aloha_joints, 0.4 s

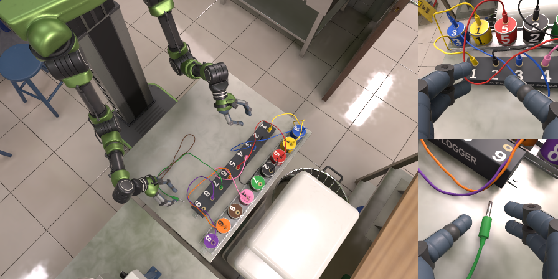R joints 27 11 99 52 -110 19, 607 -304 42, 75 29 -59, 55 -77 32, 36, tips 0 -27 145, 12 26 147, -12 26 146. L joints -12 15 123 16 -93 88, 637 131 195, 74 26 -62, 7 -95 -30, 36, tips 0 27 145, 12 -26 147, -12 -26 147. Torso joints 535. Base. Camera 855 -362 1369, -21 26 -94, 76 65 1
[-0.204, 0.269, 2.145, 0.286, -1.615, 1.541, 0.29, 0.000, 0.027, 0.145, 0.012, -0.026, 0.147, -0.012, -0.026, 0.147, 0.474, 0.193, 1.725, 0.914, -1.920, 0.336, 0.29, 0.000, -0.027, 0.145, 0.012, 0.026, 0.147, -0.012, 0.026, 0.146, 0.535, 0.000, 0.000, 0.000]

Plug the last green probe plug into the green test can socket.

[0.016, 0.317, 2.163, 0.609, -1.727, 2.102, 0.29, 0.000, 0.027, 0.145, 0.012, -0.026, 0.147, -0.012, -0.026, 0.147, 0.473, 0.191, 1.725, 0.905, -1.920, 0.322, 0.29, 0.000, -0.028, 0.145, 0.012, 0.026, 0.147, -0.012, 0.026, 0.147, 0.535, 0.000, 0.000, 0.000]
